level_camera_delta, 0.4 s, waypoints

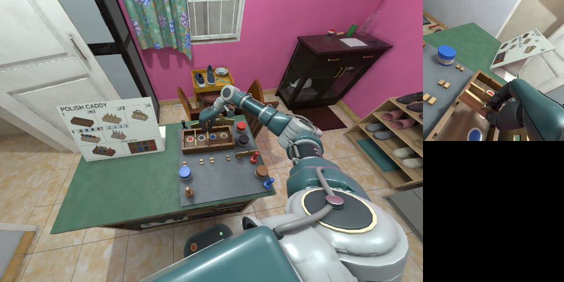R -24 581 482, -4 100 -8, -99 -5 -12, 0, tips 15 38 125, 24 54 125, 7 54 127, -10 43 56, -22 42 51. Base. Head -22 55. Camera 701, 0 82 57, 100 0 0

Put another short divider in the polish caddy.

R499505500503496497499t501513496i499495498m499494497r500500499l500500500 E501500
